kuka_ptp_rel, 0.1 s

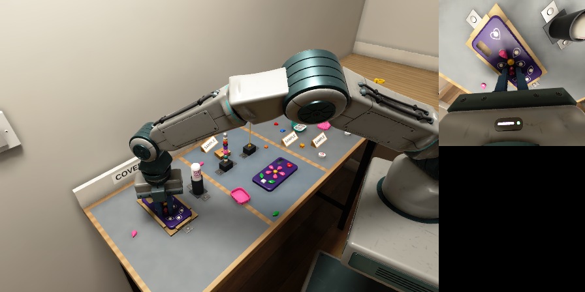R joints -47 56 -28 72 28 58 65, 605 330 28, 0 1 -100, -77 -63 0, 17. Torso joints 524. Base. Camera 205 657 611, 44 -66 -61, -85 -53 -4

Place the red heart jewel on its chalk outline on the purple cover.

PTP_REL {A1 -0.08, A2 -0.77, A3 -0.19, A4 0.16, A5 -0.27, A6 0.58, A7 0.05}
GRIP(27.8)
